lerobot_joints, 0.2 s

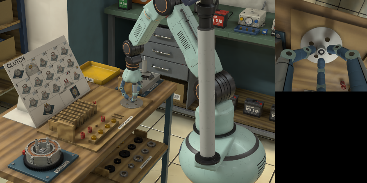R joints 22 30 110 5 34 -99, 425 -174 43, 0 0 -100, 29 96 0, 29, tips 0 -22 146, 20 12 147, -19 11 147. Torso joints 293. Base. Camera -476 1502 1049, 41 -79 -46, -88 -47 3
{"j1.pos": 21.7, "j2.pos": 30.1, "j3.pos": 109.7, "j4.pos": 4.5, "j5.pos": 33.9, "j6.pos": -98.7, "grip.pos": 20, "thumb_x.pos": 0.0, "thumb_y.pos": -22.3, "thumb_z.pos": 146.3, "index_x.pos": 19.6, "index_y.pos": 11.7, "index_z.pos": 146.9, "middle_x.pos": -19.3, "middle_y.pos": 11.3, "middle_z.pos": 146.8, "t1.pos": 293.4, "forward.pos": 0.0, "left.pos": 0.0, "turn_left.pos": 0.0}

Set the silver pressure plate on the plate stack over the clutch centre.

{"j1.pos": 21.5, "j2.pos": 31.1, "j3.pos": 109.9, "j4.pos": 4.7, "j5.pos": 32.7, "j6.pos": -98.7, "grip.pos": 20, "thumb_x.pos": 0.0, "thumb_y.pos": -22.4, "thumb_z.pos": 146.3, "index_x.pos": 19.9, "index_y.pos": 12.3, "index_z.pos": 147.2, "middle_x.pos": -18.7, "middle_y.pos": 10.6, "middle_z.pos": 146.7, "t1.pos": 293.4, "forward.pos": -0.1, "left.pos": 0.0, "turn_left.pos": 0.0}
